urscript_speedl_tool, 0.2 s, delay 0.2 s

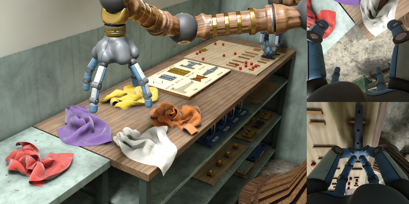R 681 692 2187, 3 100 -2, 20 -3 -98, 16, tips 0 -17 179, 17 0 179, 0 18 179, -18 0 179. L -98 486 1081, 0 100 0, 49 0 87, 195, tips 0 110 179, 110 0 179, 0 -110 179, -110 0 179. Base. Camera 746, 1 43 90, 100 -2 0

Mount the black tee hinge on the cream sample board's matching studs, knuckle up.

speedl(in_tool([0.000, 0.003, 0.034, 0.00, 0.00, 0.00]), a=5) # right
rq_move(234) # right
set_thumb([0.000, 0.000, 0.000]) # right
set_index([0.000, 0.000, 0.000]) # right
set_middle([0.000, 0.000, 0.000]) # right
set_ring([0.000, 0.000, 0.000]) # right
speedl(in_tool([0.000, 0.000, 0.000, 0.00, 0.00, 0.00]), a=5) # left
rq_move(0) # left
set_thumb([0.000, 0.000, 0.000]) # left
set_index([0.000, 0.000, 0.000]) # left
set_middle([0.000, 0.000, 0.000]) # left
set_ring([0.000, 0.000, 0.000]) # left
set_base([0.000, 0.000, 0.00])
